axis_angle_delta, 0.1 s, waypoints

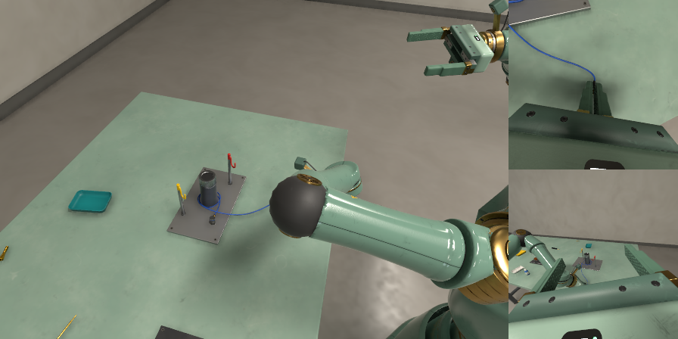R 472 -4 412, 55 82 -11, 83 -53 17, 110. L 543 239 19, 57 7 -82, 11 -99 0, 5. Base. Camera 105 713 738, 58 -43 -69, -58 -81 2

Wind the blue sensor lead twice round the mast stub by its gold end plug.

right position: 0.0 0.0 0.0
left position: 0.0 0.0 0.0; rotation: -0.29 0.60 -0.74 0.7; gripper: 4.1
base: 0.0 0.0 0.0
